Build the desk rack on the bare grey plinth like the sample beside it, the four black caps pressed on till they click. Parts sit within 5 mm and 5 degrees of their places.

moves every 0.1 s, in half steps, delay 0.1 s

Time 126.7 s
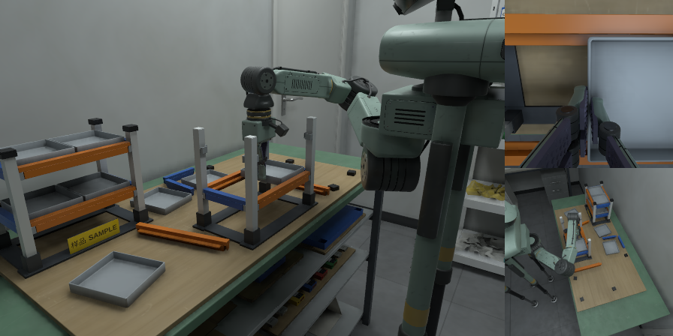C518 R504581485501600501560498580003e579536531

hold
hold
R500502500500500500511
hold
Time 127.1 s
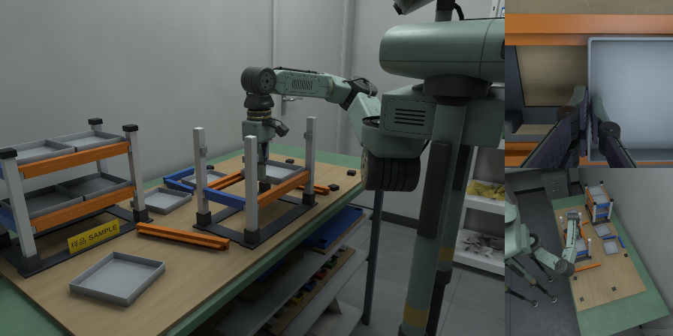C518 R504581485501600501560498580003e579536532

hold
hold
R500498500
R500484500
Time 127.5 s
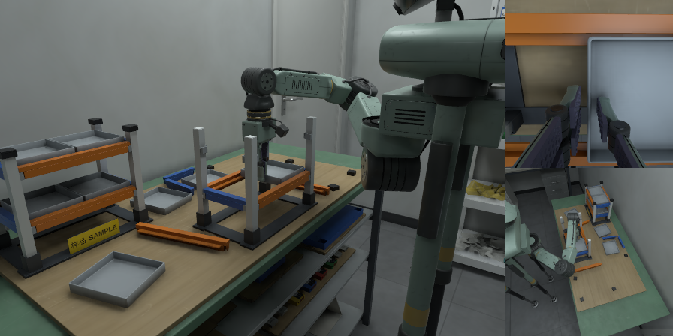C518 R504581485501600501560498580017e580536532

R500468500
R491460508e496478492
R480464520500500500516
R461470536500502500500
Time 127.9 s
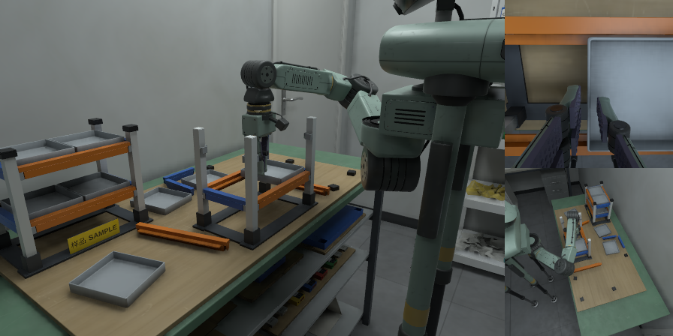C518 R504576486501600501560498580017e579533531

R446474549
R433482560500502500500
R428494566500504500500e457500498
R426516565499504502500e457508500
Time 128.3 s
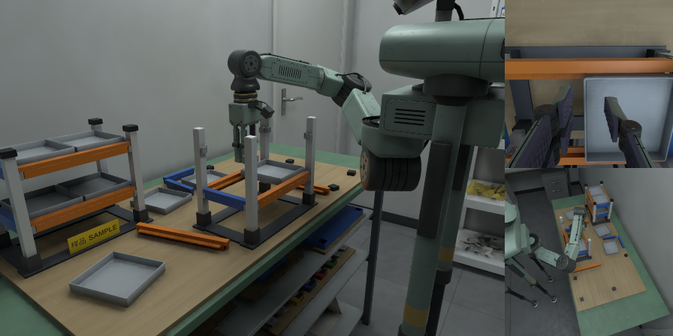C518 R494570495501600501561499579033e573532530

R429536562500504503500e458518503
R438552553500504503500e464528505
R445556546502504501500
R459548534502504501500
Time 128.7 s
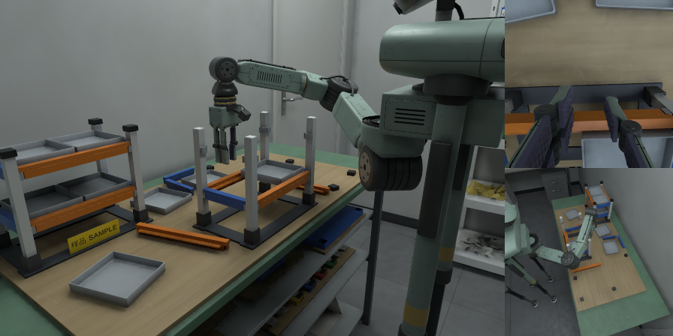C518 R479576508501600500563500577033e564535531

R471536526
R485520514
hold
hold
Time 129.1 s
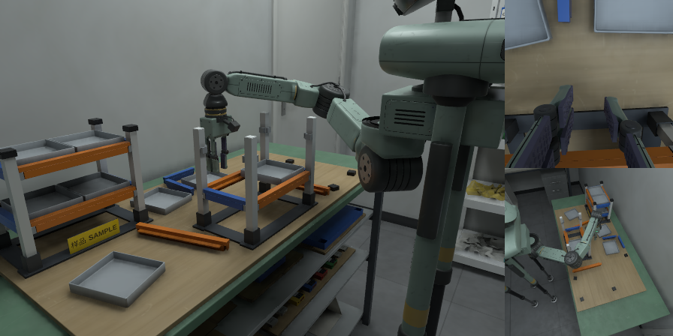C518 R473584513501600500565499576033e560540531

hold
B501499500
B504494500
B509487500
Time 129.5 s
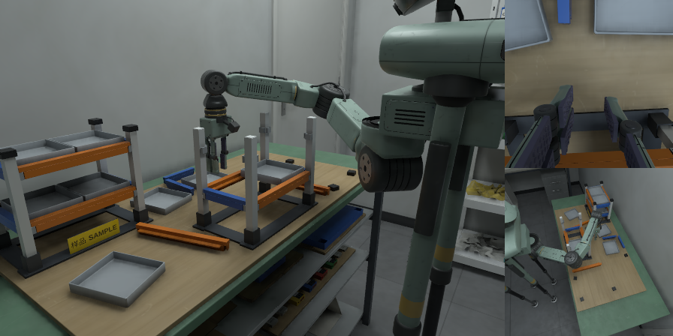C518 R473584513500600500565499576033e560540531

B514478500
B519471500
B523464501
B526461501
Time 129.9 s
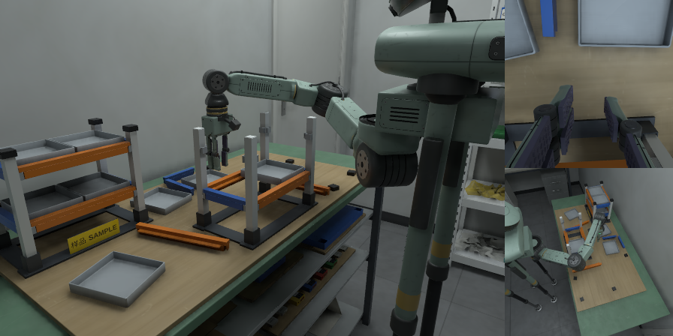C518 R474584522500600501565499576033e560540540

B527460500
B526461500
B525462500
B522466501
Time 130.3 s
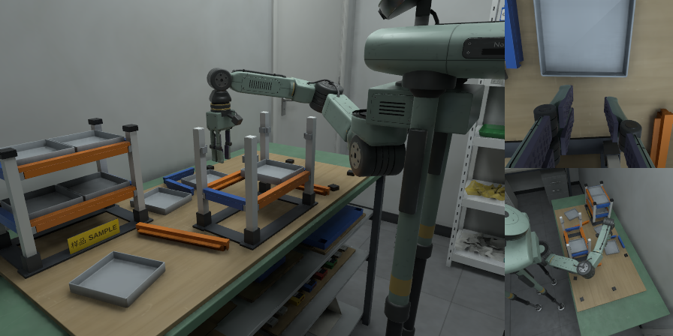C518 R474584542500600500565499576033e561540560

B518472500
B513480500
B508488500
hold
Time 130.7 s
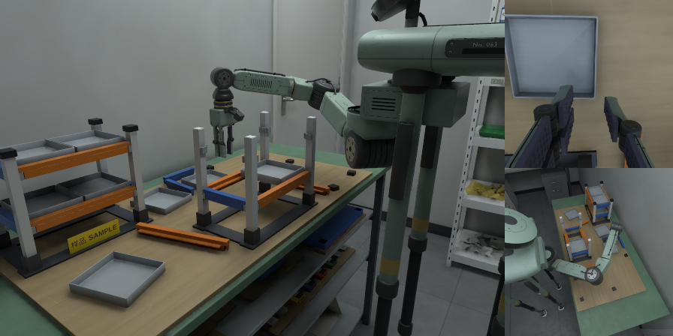C518 R475584556500600500564500576033e562540574

hold
hold
hold
hold
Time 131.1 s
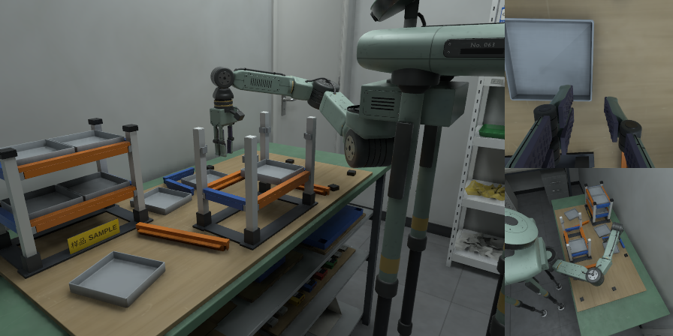C518 R475584557500600500564499577033e562540575

hold
hold
R491514508
R481530518500502500500
R476548525
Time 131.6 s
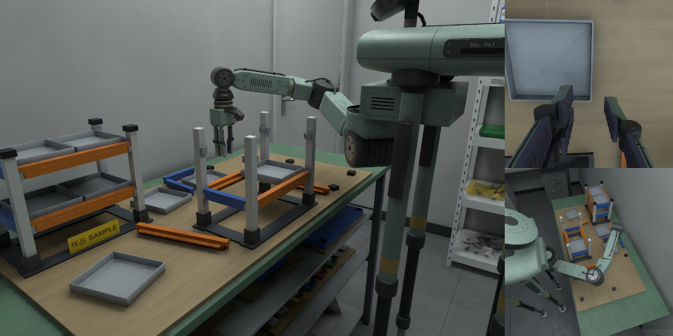C518 R474586558500600500564499576033e561541575

R478556523
R485550516500502500500
R491538508e498516503
R498522503e503508502
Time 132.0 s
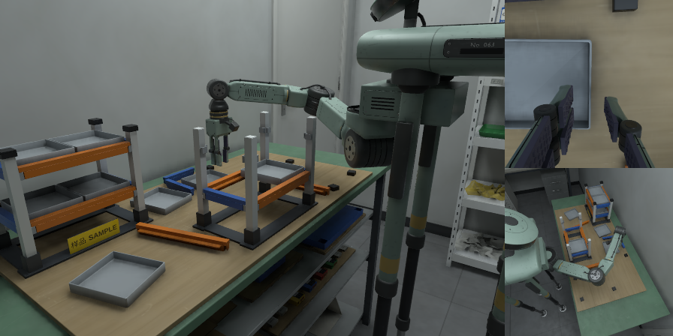C518 R470595562501600500565499576033e558546576

Re504500501
hold
hold
R500518500499500502483
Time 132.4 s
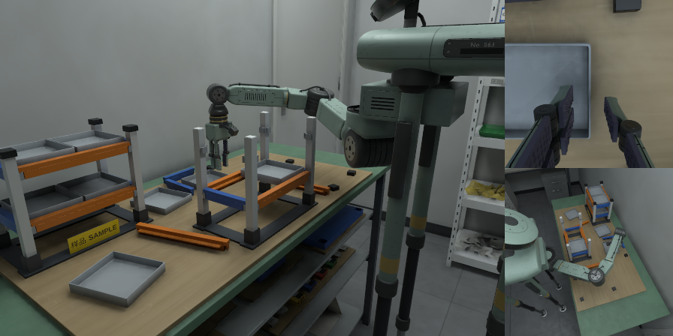C518 R470598563501600500566500575033e559547576

R502536501
R503542502500500500500
R502532501
R500518500
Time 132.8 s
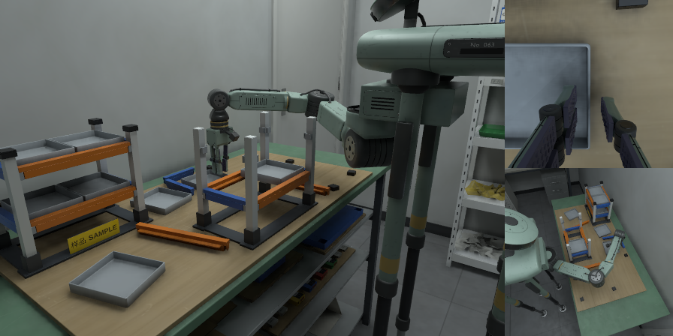C518 R470603563500600500566500575022e559550577

hold
hold
R500500500500500500484
hold
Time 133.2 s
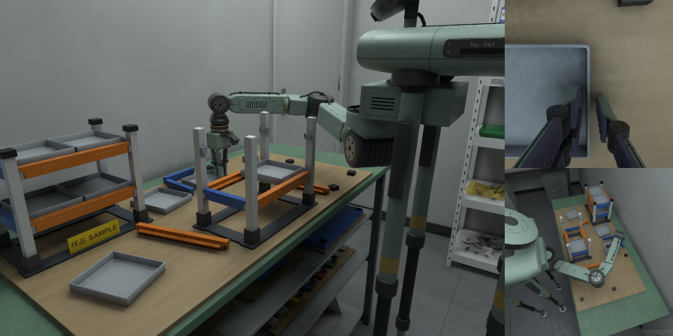C518 R470606563500600500566500575016e559552577

hold
hold
hold
hold
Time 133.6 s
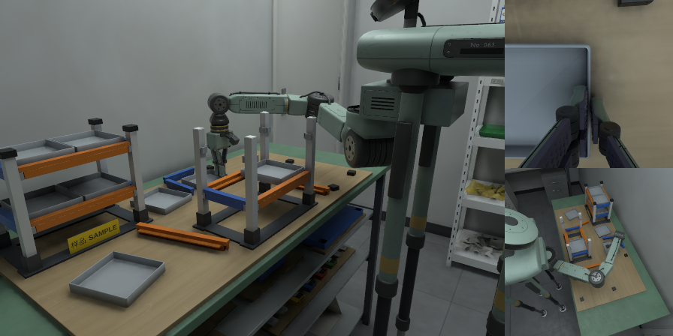C518 R470606563500600500566500575003e559552577

hold
hold
R500478500
R501456498500498500500e496474495
